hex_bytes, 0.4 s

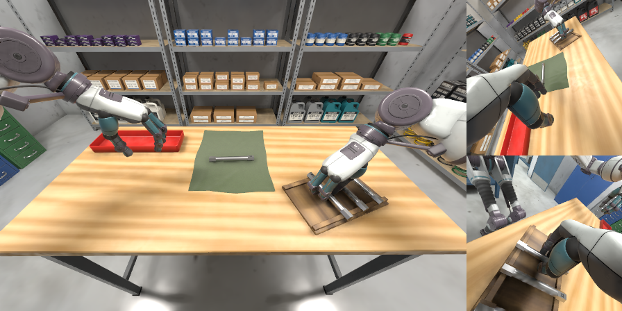R 276 397 282, 1 100 1, -94 2 -35, 21, tips 21 37 154, 30 79 155, 5 80 155. L -252 290 353, 1 100 0, -94 1 -35, 56, tips 21 -20 153, 30 -96 155, 6 -96 155. Base. Head 0 42. Camera 429, 0 67 74, 100 0 0

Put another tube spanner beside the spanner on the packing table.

800800800800800800FFF8028388008007B48028007B980280080080080080080087B800800800800800800800800800800800800800800
